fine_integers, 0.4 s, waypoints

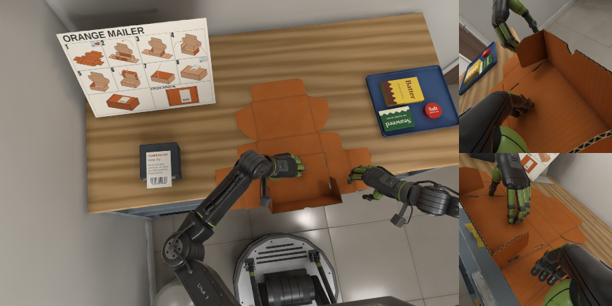R 384 -175 46, -6 17 -98, 85 53 4, 49, tips 15 15 124, 21 79 125, 4 79 125, -12 79 122, -28 81 109. L 461 54 13, 2 -3 -100, -1 100 -3, 96, tips 15 16 121, 21 -109 123, 4 -109 124, -12 -110 120, -28 -108 100. Base. Camera 309 257 1026, 24 -4 -97, -13 -99 1
38377,-17533,4561,-14531,-26229,-1787,4937,1494,1463,12417,2102,7914,12508,411,7886,12502,-1233,7943,12172,-2799,8112,10925,46095,5420,1336,-179,31237,-449,9600,1516,1584,12112,2144,-10891,12279,416,-10931,12368,-1227,-10957,11984,-2820,-10784,9995,0,0,0

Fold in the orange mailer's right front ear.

38734,-17508,5815,-14467,-26244,-1771,3917,1494,2063,12417,2102,7414,12508,411,7386,12502,-1233,7443,12172,-2799,7612,10925,45975,5332,1573,-113,31362,-76,8869,1521,444,12422,2144,-9691,12529,419,-9824,12559,-1227,-9907,12184,-2820,-9634,10645,-3,1,3
